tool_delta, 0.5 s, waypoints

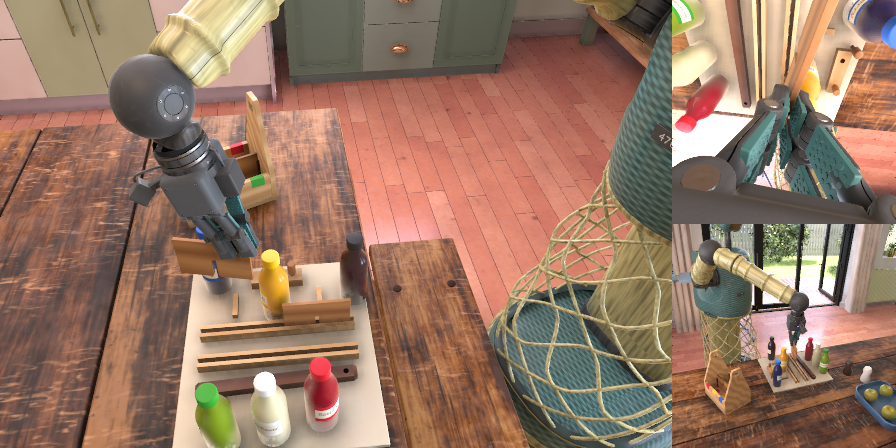R -135 522 475, 26 97 -3, 11 0 99, 4. Camera 741, 0 71 70, 100 0 0

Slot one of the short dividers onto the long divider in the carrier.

R537592460509504541496
